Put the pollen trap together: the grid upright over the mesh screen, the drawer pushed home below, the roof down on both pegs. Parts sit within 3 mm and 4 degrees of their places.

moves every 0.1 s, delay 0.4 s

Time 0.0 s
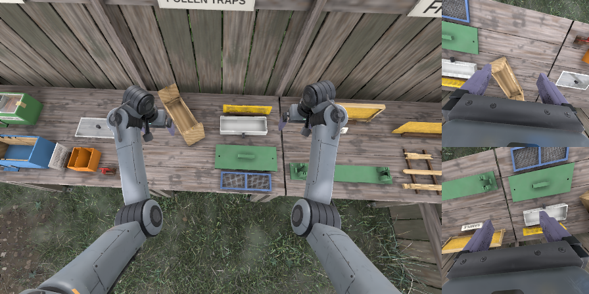C569 R570675339500600500400500505094e559634253 L438678336500600500400500505094e446638253 E503569

hold
B500500503
B501500510
B501500519
B501500529
B502500538
B503500547
B503500554
B503500561
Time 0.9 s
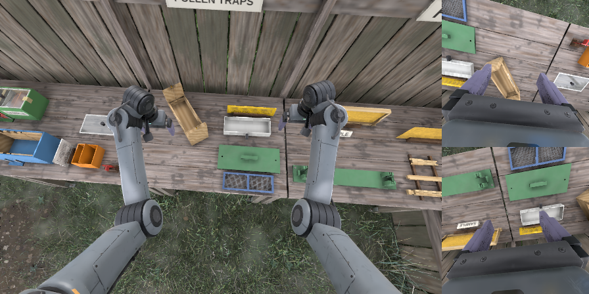C569 R569675340500600500400500504094e559634253 L437678336500600500400500504094e446638253 E503569

B504500567
B504500572
B504500575
B504500578
B505500580
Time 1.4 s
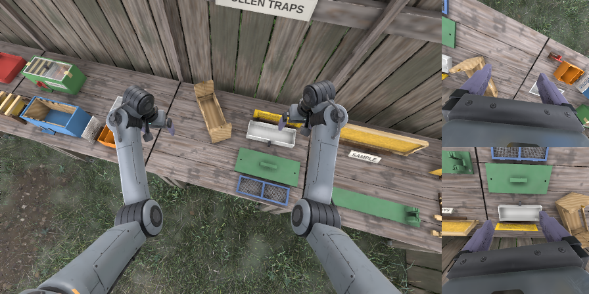C569 R567679341500600500400500500094e560639255 L435682332500600500400500500094e447642249 E503569

B505500579
B504500578
B504500576
B504500573
B504500569
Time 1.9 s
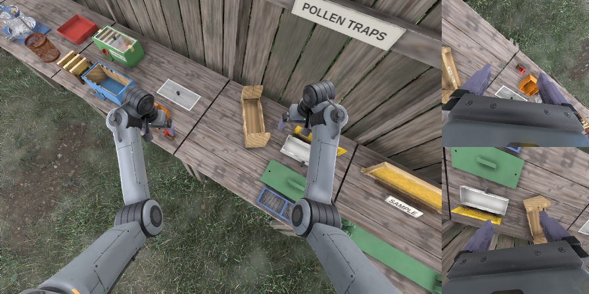C569 R562675343500600500400500499094e556634256 L430678333500600500400500499094e443638250 E503569

B503500563
B503500556
B503500549
B502500541
B502500533
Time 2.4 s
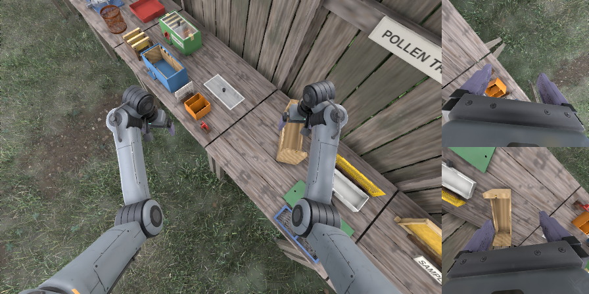C569 R567676346500600500400500500094e559635260 L435679338500600500400500500094e446639255 E503569

B501500523
B501500513
hold
hold
hold
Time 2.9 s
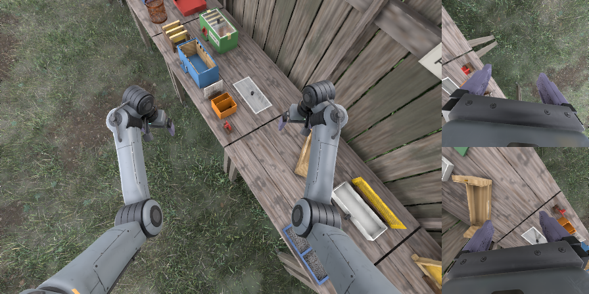C569 R573677338500600500400500503094e563637252 L441681333500600500400500503094e450641250 E503569

hold
hold
R500501500 L500501500
R500504500e500504500 L500504500e500504500
R500509500e500510500 L500509500e500510500
R500515500e500516500 L500515500e501516500
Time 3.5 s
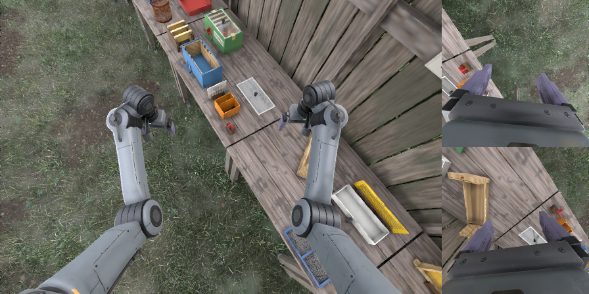C569 R575677337500600500400500505094e564637251 L443681334500600500400500505094e451640250 E503569

R500520500e500520500 L500520500e500520500
R500525500e501521499 L500525500e498522499
R500526500e502521499 L500526500e497521499
R500523499e501520499 L500523499e499520499
R500518500e499519500 L500518500e501519500
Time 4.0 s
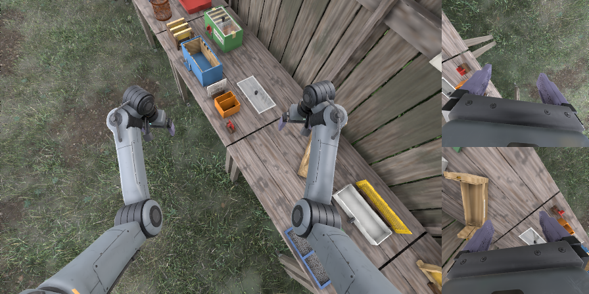C568 R572677340500600500400500504094e561637254 L439681336500600500400500504094e448640253 E503569

R500518500e499519501 L500518500e501520500
R500519500e500520500 L500520501e500520500
R500521500e501520500 L500521500e499520500
R500519500e500520500 L500519500e500520500
R500518500e500520500 L500519500e501520500
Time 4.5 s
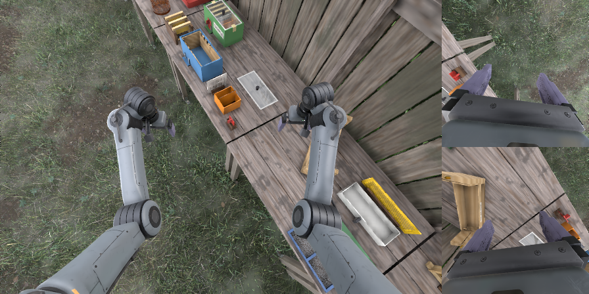C569 R571676340500600500400500504094e561634254 L439679337500600500400500504094e446637253 E503569

R500519500e500520500 L500519500e501520500
R500521500e500520500 L500520500e500520500
R500521500e500520500 L500521500e500520500
R500519500e500520500 L500520500e500520500
R500519500e500520500 L500519500e500520500
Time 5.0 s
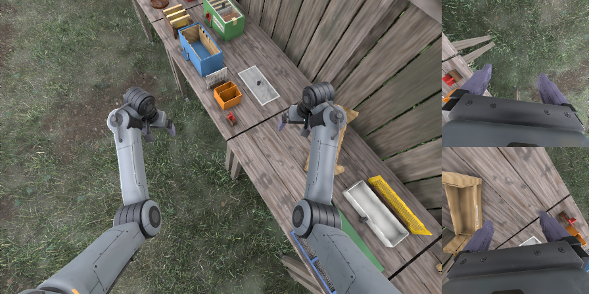C569 R572681341500600500400500504094e562639254 L440685337500600500400500504094e447643254 E503569

R500519500e500520500 L500518500e501520500
R500516500e499519501 L500516500e503519501
R500510500e498515502 L500510500e504515501
Re499507501
hold
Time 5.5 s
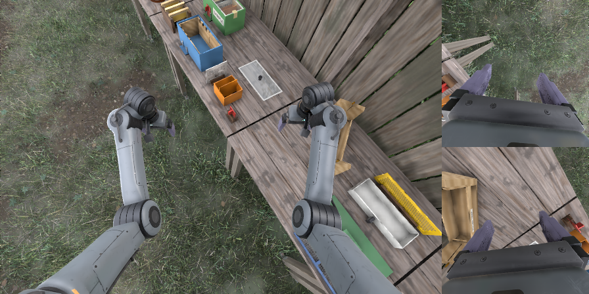C569 R571680340500600500400500505094e560638254 L439683337500600500400500505094e446641253 E503569

hold
hold
hold
L500501500 E498500
E484497
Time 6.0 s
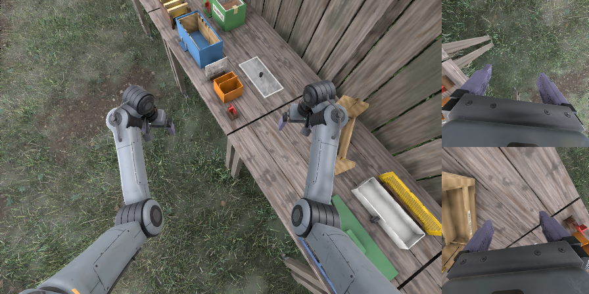C569 R575677337500600500400500504094e564637251 L443681334500600500400500504094e451641250 E503569

E457493
E423488
E392483
E370480
E360478
E362478
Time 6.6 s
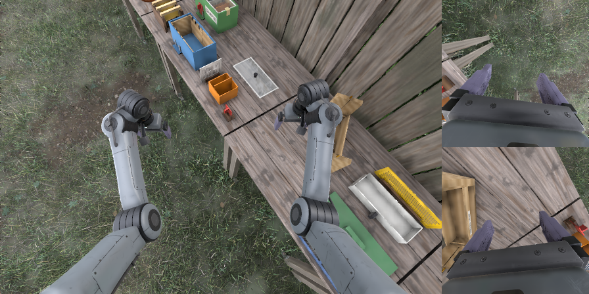C568 R571678340500600500400500501094e564638253 L439681331500600500400500501094e451641248 E497568

E378481
E405485
E440491
hold
hold
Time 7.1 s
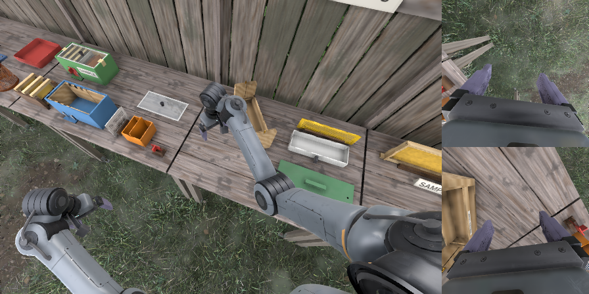C563 R494677358500600500418500443094e538637284 L391681275500600500418500443094e448640214 E457561

hold
hold
hold
hold
hold
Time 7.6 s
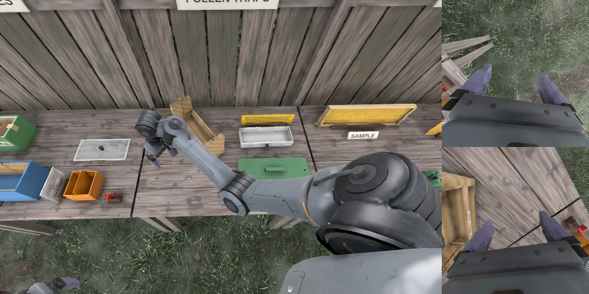C559 R444676345500600500448500414094e514636294 L384680227500600500448500414094e461639195 E441559

R500501501
R501502503500498501500
R502503507501496501500
R503504510501494501500
R503504510501491501500
R504504511501488501500
R505504512501485501500e506502506
R507504514502482500500e507502506
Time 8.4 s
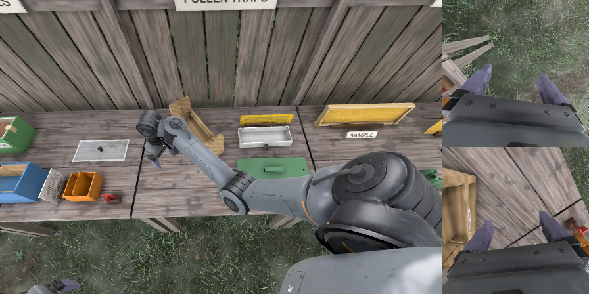C559 R444677348499600501454500411094e515636296 L384680227500600500449500414094e461639194 E441559

R508504516502480500500e507501508
R508504518502478500500
R509505520503476500500
R510505521503474501500e507500510
R512504522503472500500e509501509
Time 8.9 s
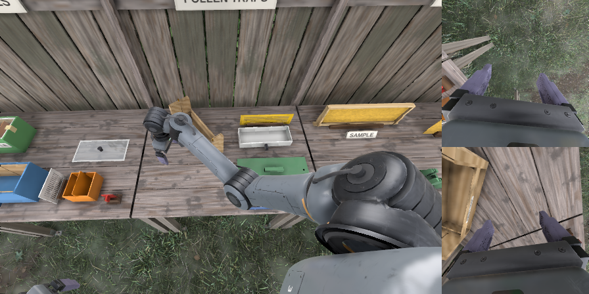C559 R447679355497600503483502402094e517636300 L384680226500600500449500414094e461639194 E441559

R513504522503471500500e509500510
R513504524504470500500e508499511
R513503524505469499500e509499512
R514503524505468499500e509498512
R514503525504468499500e509498511
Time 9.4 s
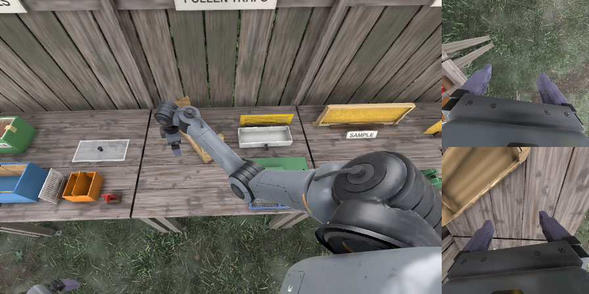C559 R453682366495600506533507406094e521636305 L384680226500600500449500414094e461639194 E441559

R515502525505468498500e509498511
R515501524506468498500e510497511
R515500524505469498500e510497511
R515500524505470498500e509497511
R514500522506470498500e509498510
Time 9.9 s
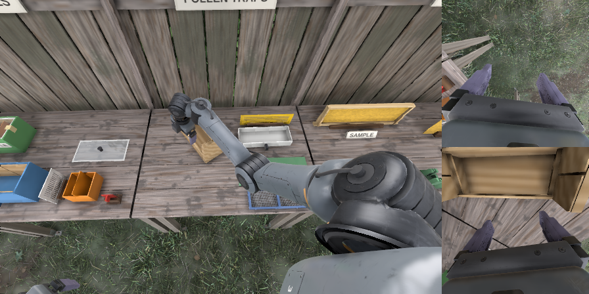C559 R461684380492599510581513442094e526635312 L384680227500600500449500414094e461639194 E441559

R515499521506471498500e509497510
R514499520506473497500e508497509
R513498519505475497500e508497508
R512498517505476497500e507497508
R512497516505479498500e507497507
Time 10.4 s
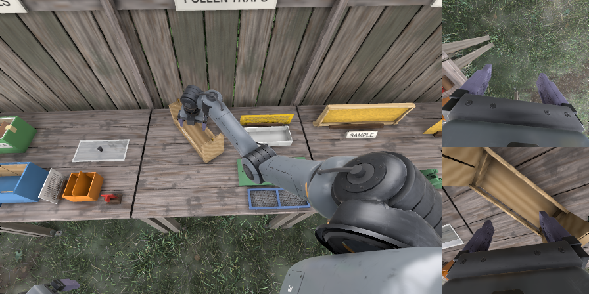C559 R469684393488598515599512498094e531633318 L384680226500600500449500414094e461639194 E441559

R511498514505481498500e507498506
R509499512504483498500e506498505
R507499510503485498500e504498504
R506498509503488498500e504498504
R506498507503491498500e504499503
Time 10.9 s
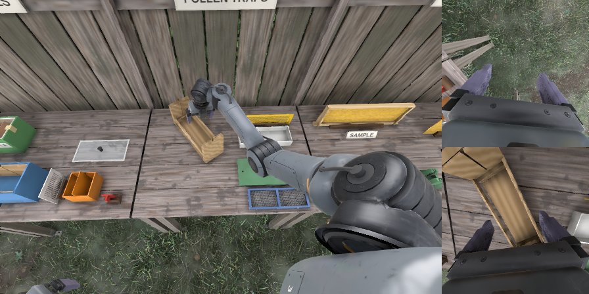C559 R475682402486597519591506540094e535631322 L384680227500600500449500414094e461639194 E441559

R504499504502494499500
R502499502501497500500
R501500501500499500500
R500500501
hold
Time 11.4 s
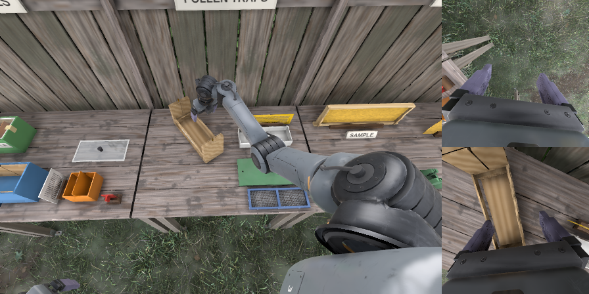C559 R479682406485597521581500559094e537630324 L384680227500600500449500414094e461639194 E441559

hold
R500507500500500500460
R500515500500500500460
R500525499500500500460
R499531500
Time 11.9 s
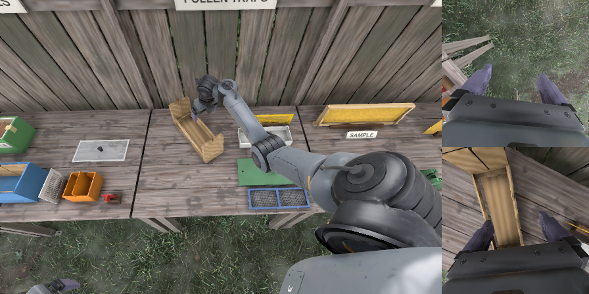C559 R479682407485597521580500560094e537630324 L384680227500600500449500414094e461639194 E441559

R499527500500499500460
R500518500500499500464
R500508500
R500503500
hold
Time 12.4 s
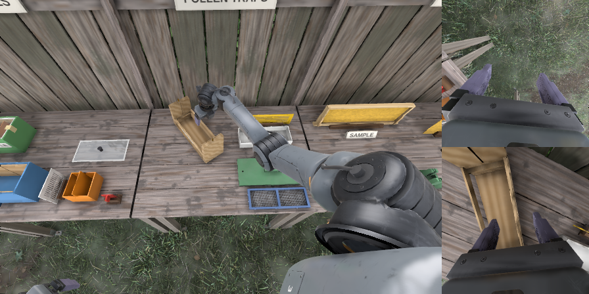C559 R479694407485597520580500560056e539629326 L384680226500600500449500414094e461639194 E441559

hold
R499505500
R499512500
R500522500
R501529500501501500500
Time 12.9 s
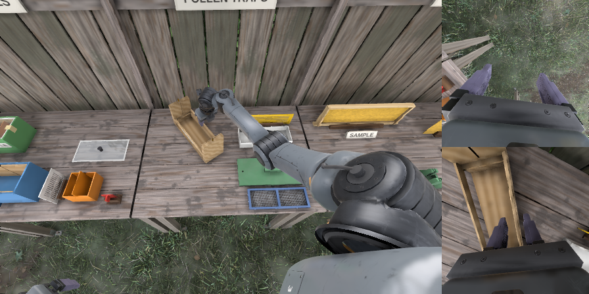C559 R479697407484597520580500561034e539629326 L384680227500600500449500414094e461639194 E441559

R500527500
R500522500
R500515501e495492507
R500510500e497492506
R500505500
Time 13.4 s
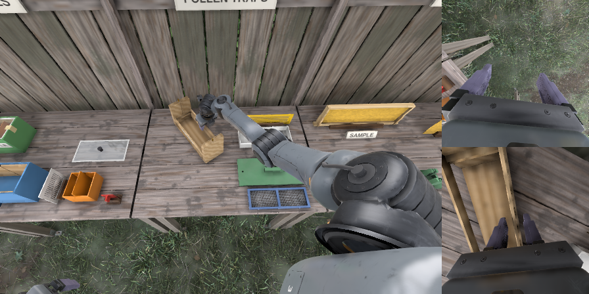C559 R478709407485597521580500560034e537627328 L384680226500600500449500414094e461639194 E441559

R500502499
hold
R500500500500500500466
R500500500
hold
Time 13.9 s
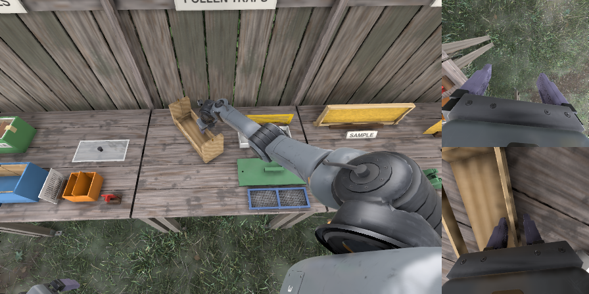C559 R478714407485597521580500560034e535624330 L384680227500600500449500414094e461639194 E441559

hold
hold
hold
hold
hold
R499494500500497500500
